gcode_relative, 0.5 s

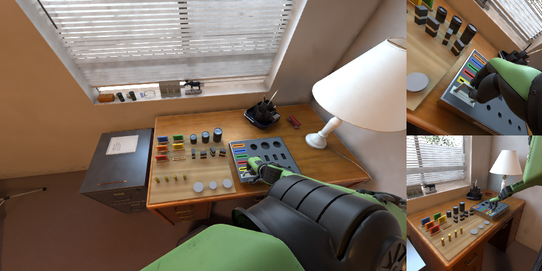R 285 -407 93, -1 -6 -100, 94 -33 1, 0, tips 15 39 124, 23 54 126, 7 54 125, -10 43 56. Base. Head -28 52. Camera 116 -36 812, 54 -29 -79, -47 -88 0

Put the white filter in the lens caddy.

G91 G1 X-0.4 Y0.0 Z-11.9 A0.0 B-0.1 C0.0 S0.0
